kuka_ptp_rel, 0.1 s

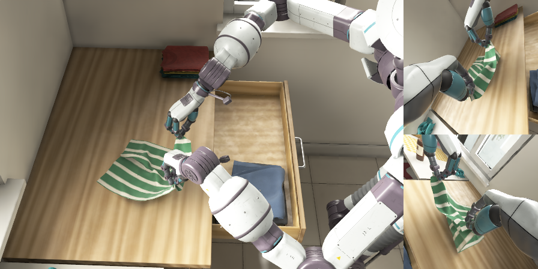R joints 97 52 -88 111 49 -52 41, 738 -135 324, 11 -1 -99, 87 48 9, 0, tips 25 55 151, 34 68 154, 6 65 152. L joints 59 26 -29 103 51 -79 -16, 748 80 323, 12 -1 -99, -60 80 -8, 0, tips 21 -56 150, 29 -68 154, 6 -64 152. Torso joints 495. Base. Camera 682 1061 1618, -1 -67 -74, -100 1 1

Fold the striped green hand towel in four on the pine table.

R: PTP_REL {A1 0.74, A2 0.07, A3 0.67, A4 -0.36, A5 0.97, A6 0.12, A7 -1.32}
L: PTP_REL {A1 1.11, A2 -0.29, A3 0.08, A4 0.01, A5 -0.28, A6 -0.23, A7 0.27}
